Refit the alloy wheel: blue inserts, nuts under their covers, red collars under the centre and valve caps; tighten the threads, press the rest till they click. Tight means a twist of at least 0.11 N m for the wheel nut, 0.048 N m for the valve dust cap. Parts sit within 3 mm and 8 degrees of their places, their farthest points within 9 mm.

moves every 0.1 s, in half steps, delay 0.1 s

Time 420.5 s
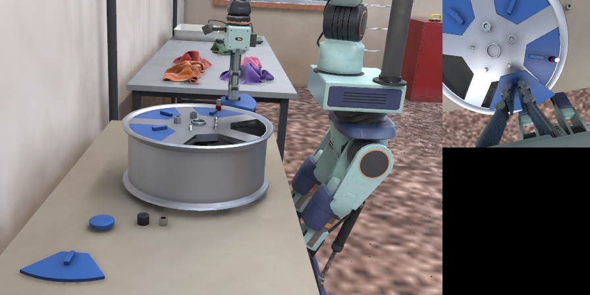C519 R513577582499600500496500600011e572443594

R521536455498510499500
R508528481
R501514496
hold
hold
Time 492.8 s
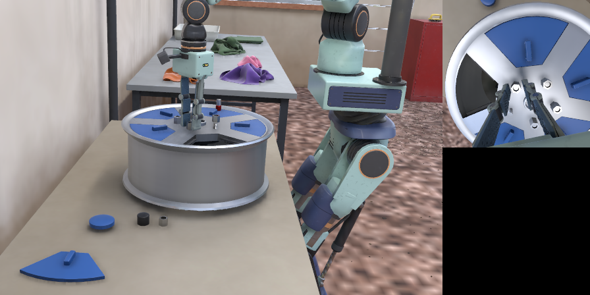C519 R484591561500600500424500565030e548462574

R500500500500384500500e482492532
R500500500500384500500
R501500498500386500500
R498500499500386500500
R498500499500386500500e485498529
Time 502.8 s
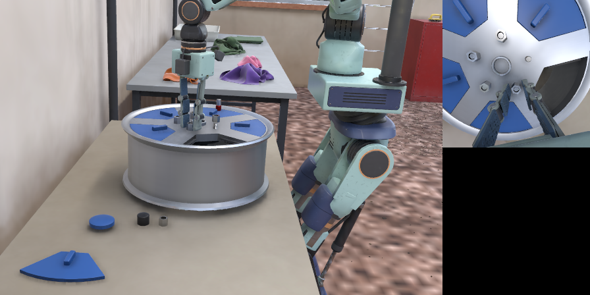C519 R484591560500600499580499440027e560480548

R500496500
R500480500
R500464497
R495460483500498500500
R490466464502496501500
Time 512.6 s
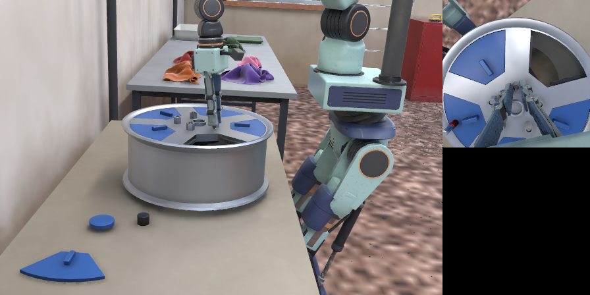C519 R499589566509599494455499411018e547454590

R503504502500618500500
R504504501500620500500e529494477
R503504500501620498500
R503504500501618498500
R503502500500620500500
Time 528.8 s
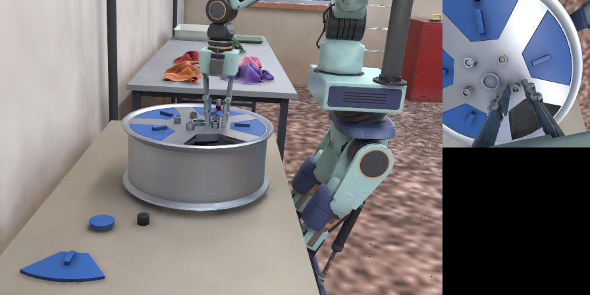C519 R500591565500600499600500494030e573474548

R500500500500382500500e484466536
R499498502500382500500
R500500500500382500500e481470536
R500500500500384500500
R500500500500384500500
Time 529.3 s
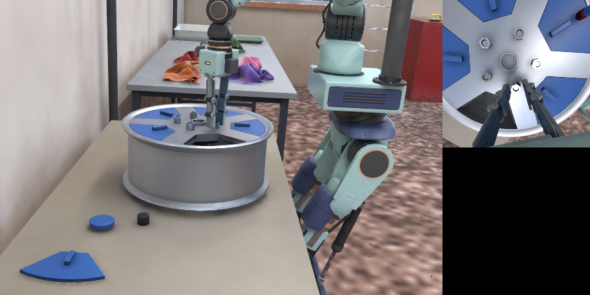C519 R500590565500600499551501586030e568465557

R500500500500384500500e480476538
R500500500501384498500
R501500498501386498500
R500498500500382500500e482480539
R499498502500384500500
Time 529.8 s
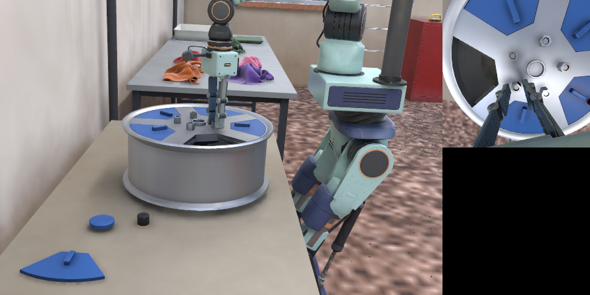C519 R500591565500600499446501584030e562458568

R500500500500384500500
R498500499500386500500e481488533
R500500500500384500500
R501500498500386500500
R500500500500384500500e484494530
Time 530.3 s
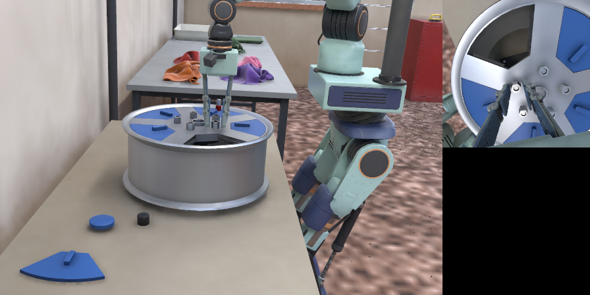C519 R500590565500600499400500491030e557454578

R500500500500384500500
R501500498500386500500
R500500500500388500500
R500500500500410500500e489498520
R500500500500434500500
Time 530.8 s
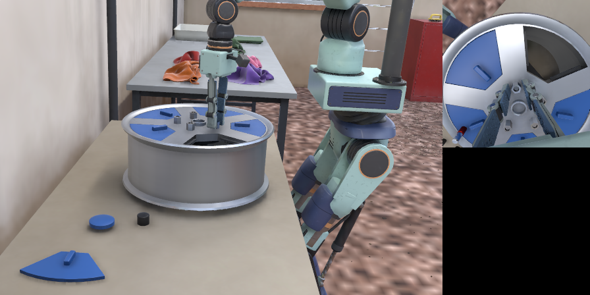C519 R500590565500600499452499413030e552453587

R500500500500466500500
hold
hold
R500500500500500500500
hold
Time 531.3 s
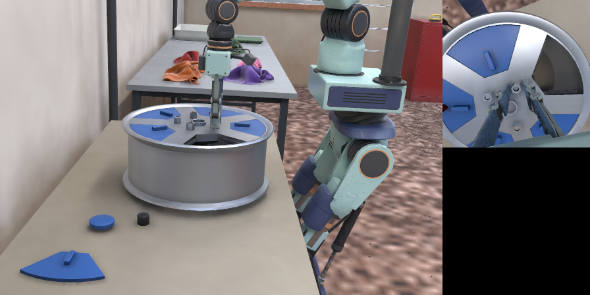C519 R500590565500600499491499400030e551453589

R500500500500504500470
R500500500500512500500
R500500500500530500500
R500500500500554500500
R501500498500578500500
R502500501500598500500e515504471
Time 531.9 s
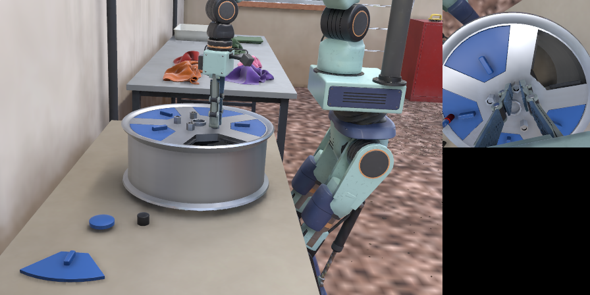C519 R500590565500600499468499405019e552453587

R502500501500610500500
R502500501500612500500
R502500501500610500500e516508467
R502500501500612500500
R502500501500612500500
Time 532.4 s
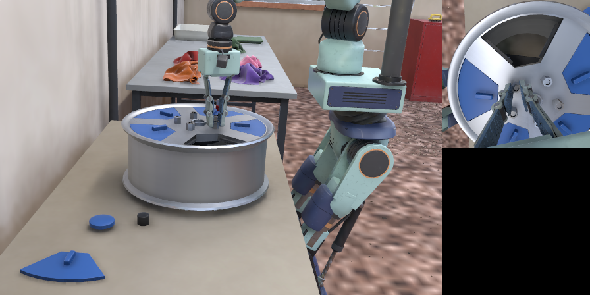C519 R500590565500600499403500476018e556454579

R502500501500612500500e520514465
R502500501500612500500
R502500501500612500500
R502500501499614502500e520516462
R502500501499612502500
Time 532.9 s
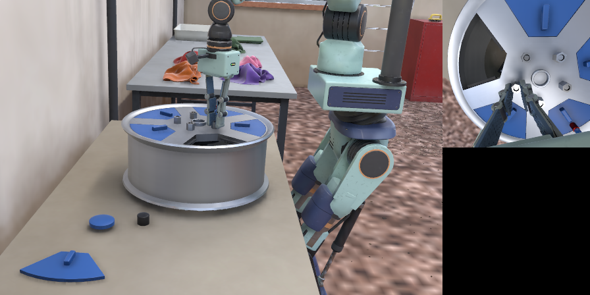C519 R500590565500600499431501573018e561458570

R502500501500614500500
R502500501500612500500e522526459
R502500501500614500500
R502500501500612500500
R502500501500614500500
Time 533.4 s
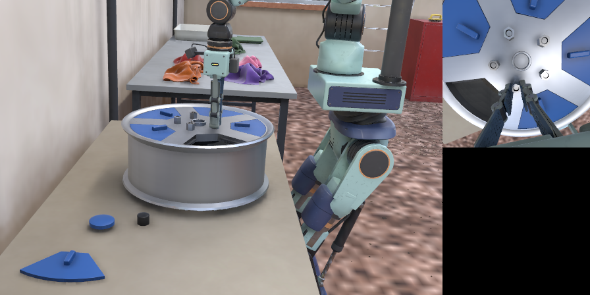C519 R500591565500600499530501596018e567464559

R502500501500614500500e520534459
R502500501500612500500
R502500501500614500500
R502500501500614500500e519536464
R502500501502614501500
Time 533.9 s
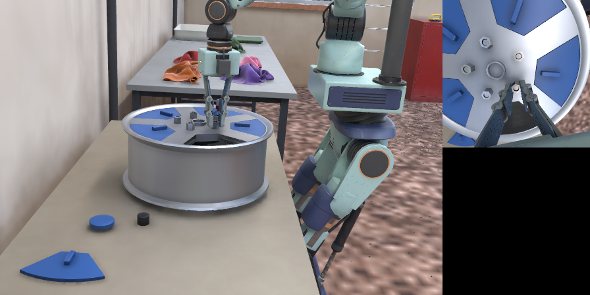C519 R500591565500600499598500521018e571472550

R502500501502598501500
R502500501500576500500
R502500501500550500500e508518486
hold
hold
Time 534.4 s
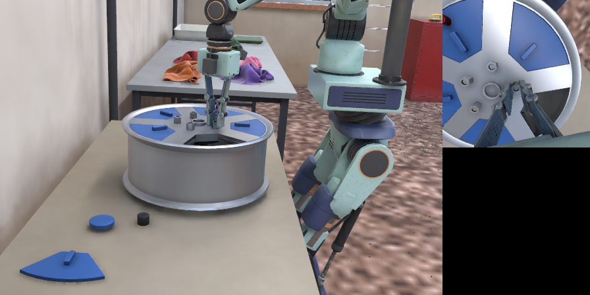C519 R500591565500600499583499444018e574480543

R502500501500500500500
hold
hold
R502500501502476501512
R502500501502448501500
R502500501500420500500e492474519
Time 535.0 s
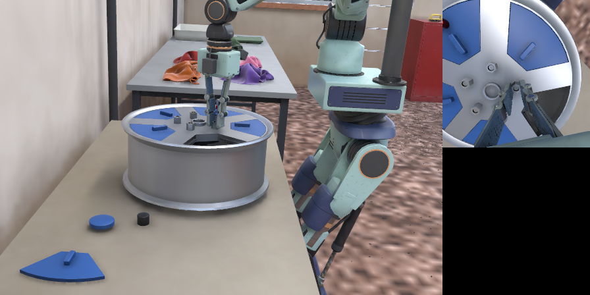C519 R500591565500600499585500447020e574479543

R499500502500400500500
R498500499500392500500e485466529
R500498500501388498500
R500498500501388498500e484468533
R500500500500388500500
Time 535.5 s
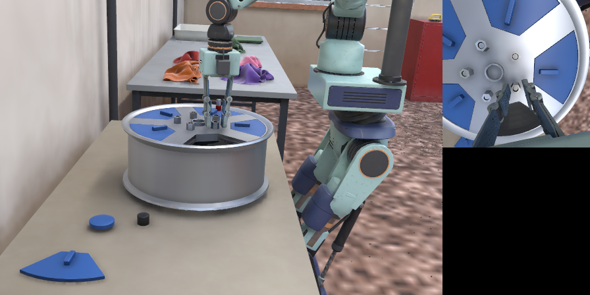C519 R500591565500600499594500534030e571471550

R500500500500388500500e483470535
R500500500500390500500
R498500499500388500500
R500500500501390498500e481478536
R500498500501388498500
